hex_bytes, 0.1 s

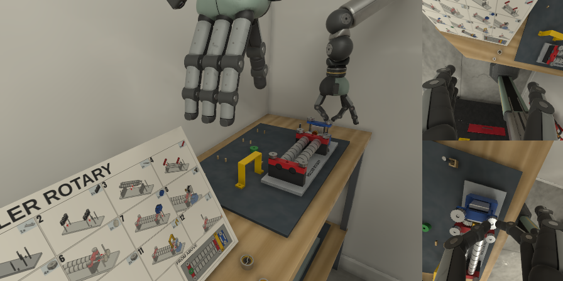R 404 334 849, 1 100 0, 95 -1 -31, 7, tips 0 -12 142, 23 81 144, 0 12 144, -23 80 145. L 31 84 325, 0 100 1, 53 -1 85, 126, tips 0 76 145, 23 -74 147, 0 -74 147, -23 -74 147. Base. Camera 473, -3 43 90, 100 6 0

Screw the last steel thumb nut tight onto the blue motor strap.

7F98008007FF8008DAFFF8008008008007ED808800800800800800800800800800800800800000800800800800800800800800800800800800800800800
